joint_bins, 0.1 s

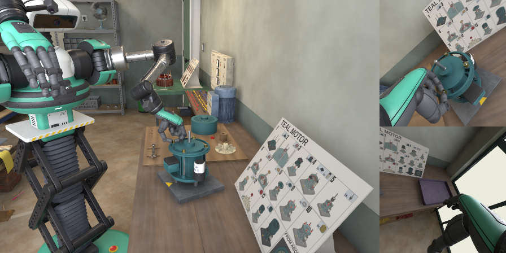R joints 109 61 -70 114 -99 95 -129, 460 -211 425, 0 0 -100, 100 0 0, 96, tips 15 -12 123, 21 106 124, 4 106 125, -13 107 122, -28 104 102. L joints 107 43 -114 114 60 -89 120, 481 184 154, -1 0 -100, -70 -72 1, 0, tips 20 -36 106, 19 -56 108, 7 -44 67, -10 -40 59, -21 -40 53. Torso joints 307. Base. Camera 1042 -465 539, -56 75 -35, 80 60 0

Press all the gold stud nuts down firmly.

128 128 128 128 128 128 128 255 128 128 128 128 128 128 128 128 128 128 128 128 128 128 128 129 132 127 131 124 135 118 0 128 128 128 128 128 128 128 128 128 128 128 128 128 128 128 128 128 128 128
